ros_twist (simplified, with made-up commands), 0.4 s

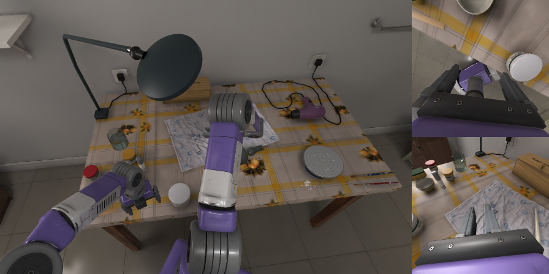R 242 -624 143, 85 3 -53, 12 -98 14, 23. L 324 -245 115, 0 0 -100, -65 -76 1, 94. Camera 0 -68 897, 25 -56 -79, -91 -41 0

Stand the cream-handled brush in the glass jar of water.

right_twist: {linear: {x: 0.029, y: -0.248, z: -0.071}, angular: {x: -0.09, y: 0.60, z: -0.63}}
right_gripper: {position: 0.023}
left_twist: {linear: {x: 0.001, y: -0.002, z: -0.002}, angular: {x: 0.00, y: 0.00, z: 0.00}}
left_gripper: {position: 0.094}
